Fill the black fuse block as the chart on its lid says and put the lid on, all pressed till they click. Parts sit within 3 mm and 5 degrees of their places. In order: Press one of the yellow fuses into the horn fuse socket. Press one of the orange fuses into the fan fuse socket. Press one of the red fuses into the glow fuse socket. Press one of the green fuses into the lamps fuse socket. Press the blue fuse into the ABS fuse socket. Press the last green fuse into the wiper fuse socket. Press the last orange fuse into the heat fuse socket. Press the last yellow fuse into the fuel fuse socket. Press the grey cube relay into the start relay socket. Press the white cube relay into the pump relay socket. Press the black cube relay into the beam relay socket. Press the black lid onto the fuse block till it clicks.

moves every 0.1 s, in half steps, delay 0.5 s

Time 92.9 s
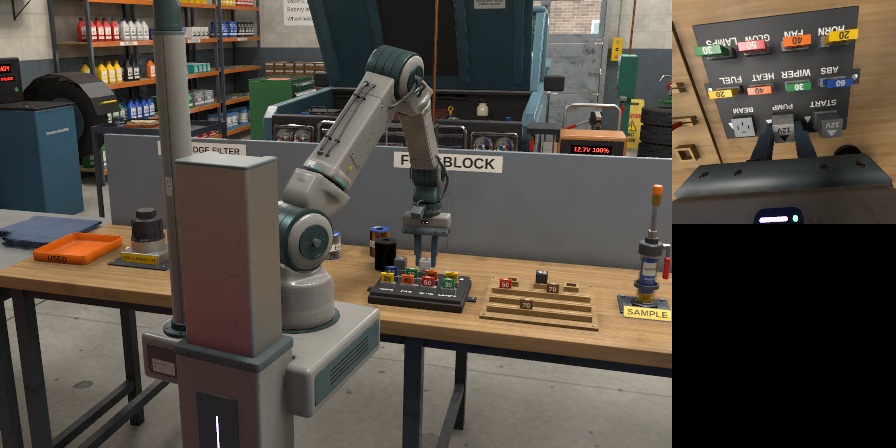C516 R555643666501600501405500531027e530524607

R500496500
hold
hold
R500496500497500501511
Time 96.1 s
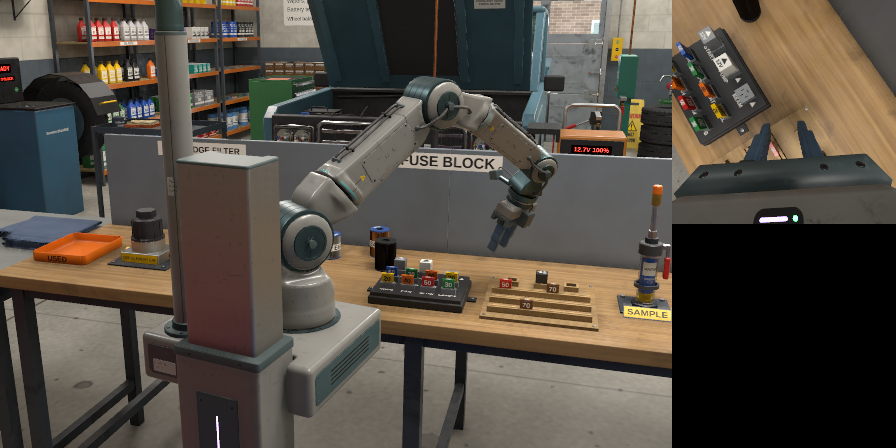C516 R599630663472591531574500567038e548537603

R570522496516570498500
R561534495511560498500
R542542494507542497500
R523540498504522498500
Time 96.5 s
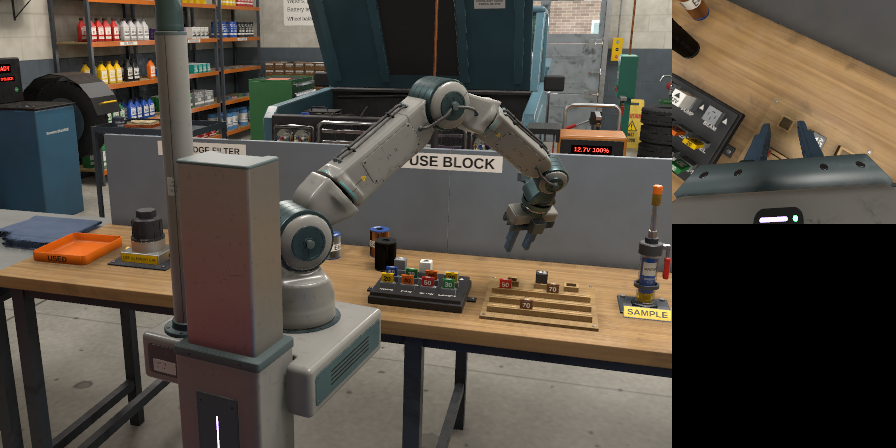C516 R612630663489587549597500523038e551537598

R509526501
R502512501501502498500
R499504502
R498502499500500500500
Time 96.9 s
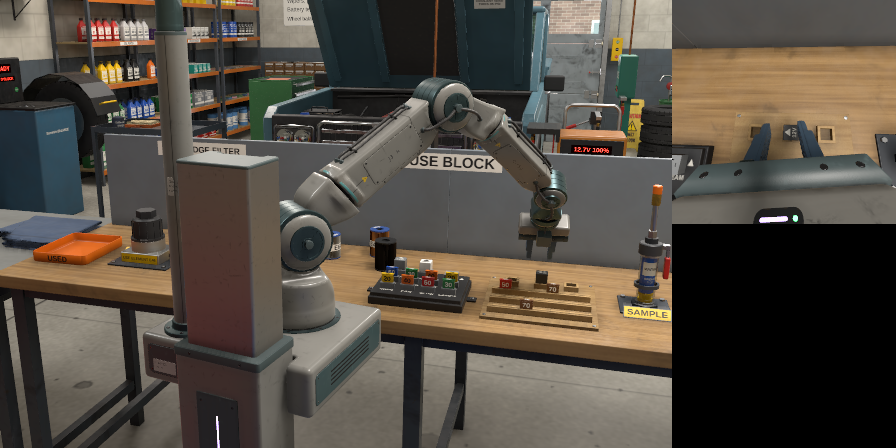C516 R625636662513582556597500477038e552537596

hold
hold
hold
R499514502
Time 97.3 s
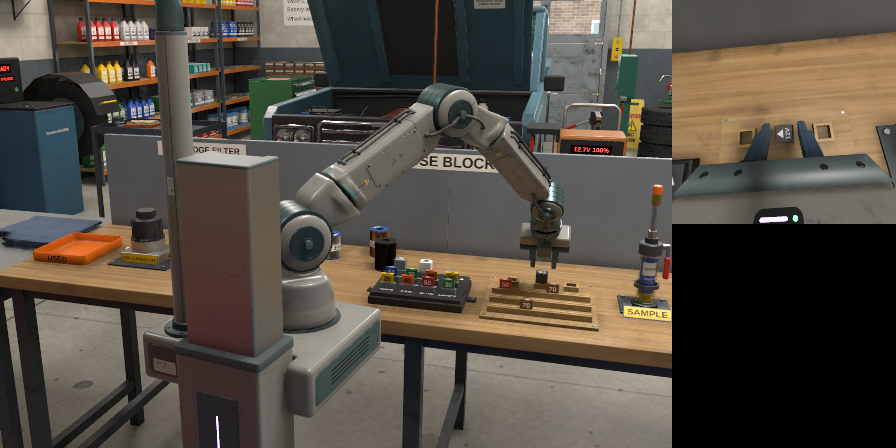C516 R627641662518581556595500470038e554540596

R499530502
R497534501
R498528499
R500518500
R500510500
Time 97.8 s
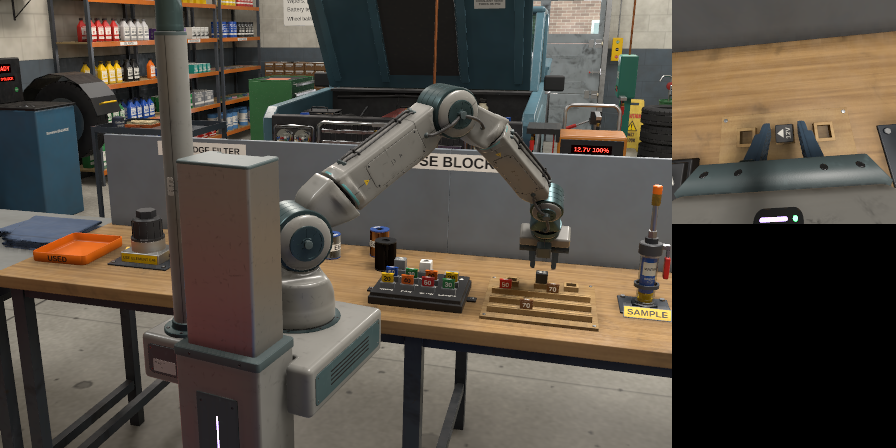C516 R627641662518581556595500470038e554540596

R500504500
hold
hold
R500500500500500500462
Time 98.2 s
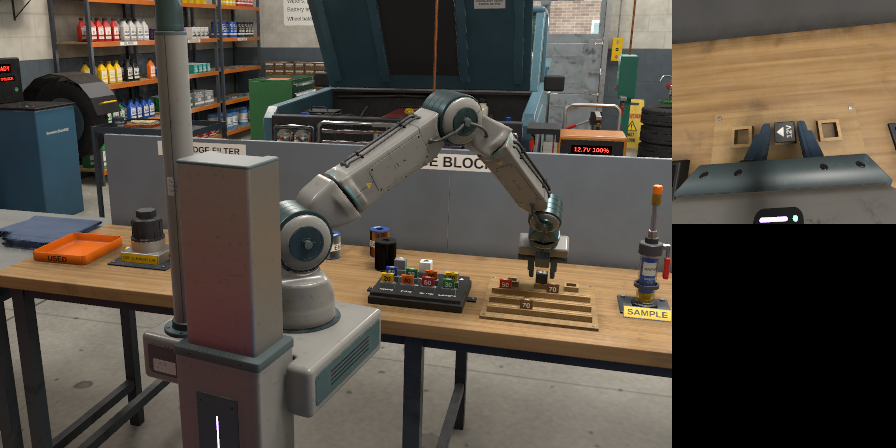C516 R626647662518581556595500470038e557544596

hold
hold
hold
R500496500
R500470500
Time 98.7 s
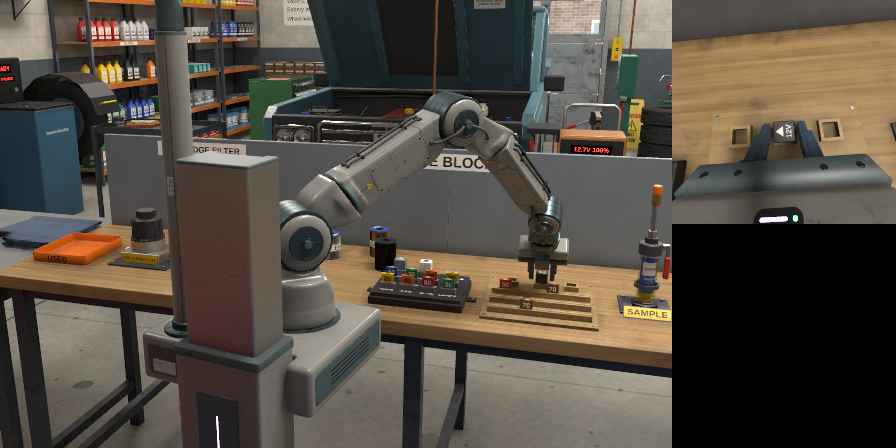C516 R627648662518581556595500470038e557544596

R497444501500494500500
R489438502500468500500
R481448504500442500500
R476460501501428503500
R467466500501426503500
